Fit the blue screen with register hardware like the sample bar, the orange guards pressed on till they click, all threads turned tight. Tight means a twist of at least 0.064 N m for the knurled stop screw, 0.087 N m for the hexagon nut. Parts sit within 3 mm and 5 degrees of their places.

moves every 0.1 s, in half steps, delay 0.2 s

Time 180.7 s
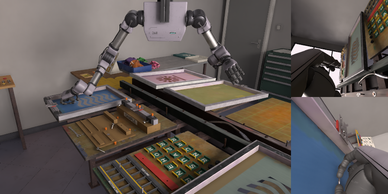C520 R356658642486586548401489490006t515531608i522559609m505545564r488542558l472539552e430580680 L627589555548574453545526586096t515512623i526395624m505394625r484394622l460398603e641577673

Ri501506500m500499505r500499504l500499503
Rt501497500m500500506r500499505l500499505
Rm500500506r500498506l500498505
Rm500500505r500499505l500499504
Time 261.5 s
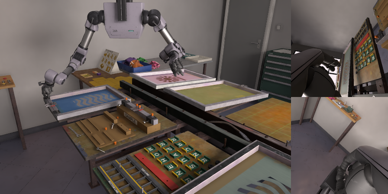C520 R314650653499600499436501577000t516541606i521551608m505544567r488541559l473539554e367587708 L553589597548574452545526585096t515512623i526395624m505394625r484394622l460398603e568577714

Rt501505498m500500498r500501498
Ri500495497
Rt500500499i500500499m500499503r500499503l500499502
Rt500493501i501507501m500498507r500499505l500499504
Rt500490502i501510501m500499509r500497507l501497506
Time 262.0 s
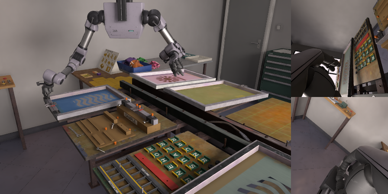C520 R314650653500600499439501579000t516541607i521551608m505545564r488543557l472540552e366587705 L553589597548574452545526585096t515512623i526395624m505394625r484394622l460398603e568577714

Ri501511502r500498507l500498506
Ri501509502m500501504
hold
hold
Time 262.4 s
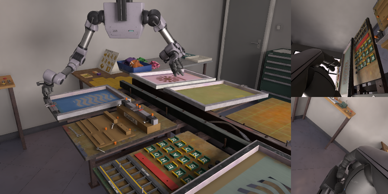C520 R314650653500600499439500579003t516533608i522560609m505543572r489540564l473537558e366587705 L553589597548574452545526585096t515512623i526395624m505394625r484394622l460398603e568577714

Ri500498500
hold
R500494500
R500476500
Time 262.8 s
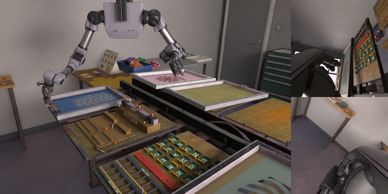C520 R314650653500600499439501579008t516531609i522563610m505544574r489540566l473537560e366587706 L554589597548574452545526585096t515512623i526395624m505394625r484394622l460398603e568577714

R500462500
R500460500
R500466500
R500480500
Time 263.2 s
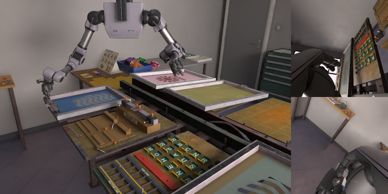C520 R314645653500600499438501579007t516531609i522562610m505544574r489540566l473537560e365586707 L554589597548574452545526585096t515512623i526395624m505394625r484394622l460398603e568577714

R500494500
hold
hold
B498499500
B490492500
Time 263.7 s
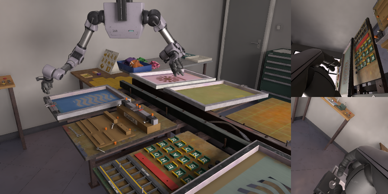C520 R314642653500600499438501579007t516531609i522562610m505544574r489540566l473537560e363585708 L554589597548574452545526585096t515512623i526395624m505394625r484394622l460398603e568577714

B480482500
B474476500
B477479500
hold
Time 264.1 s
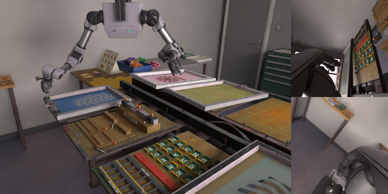C520 R311642659500600500438500579007t516531609i522562610m505544574r489540566l473537560e360585712 L550589602548574452545526585096t515512623i526395624m505394625r484394622l460398603e565577718

hold
hold
hold
hold
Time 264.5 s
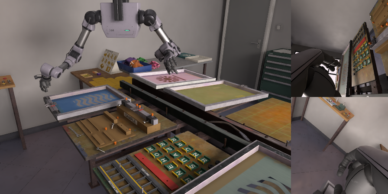C520 R307642664500600499438501579007t516531609i522562610m505544574r489540566l473537560e355585719 L546589607548574452545526585096t515512623i526395624m505394625r484394622l460398603e560577725

hold
hold
R500498498503488492500t500501500i500499500
R498494496508476481500
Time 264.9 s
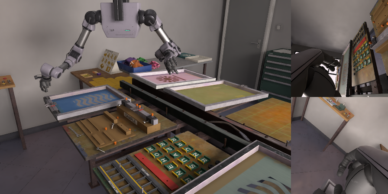C520 R307642664500600499438501579007t516531609i522562610m505544574r489540566l473537560e355585719 L546589607548574452545526585096t515512623i526395624m505394625r484394622l460398603e560577725

R497492494513462469500
R497490492516450461500
R499490490516444457500
R499492488516442453500
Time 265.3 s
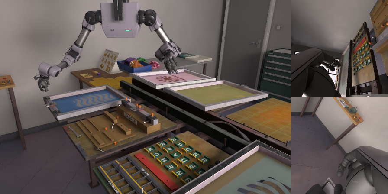C520 R307641663515598508424507565006t516532609i522561610m505544574r489540566l473537560e353583718 L546589607548574452545526585096t515512623i526395624m505394625r484394622l460398603e560577725

R499494488515442449500
R499494488513442447500
R501496488509444445500
R501498488507446442500
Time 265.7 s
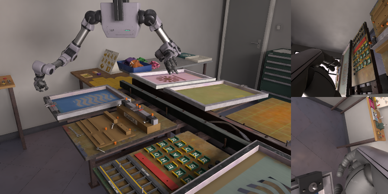C520 R308639662540587530410531532006t516532609i522561610m505544574r489540566l473537560e348580714 L546589607548574452545526585096t515512623i526395624m505394625r484394622l460398603e560577725

R503498490503450440500
R503498490499452440500
R505496490493448441500
R507494491487446445500
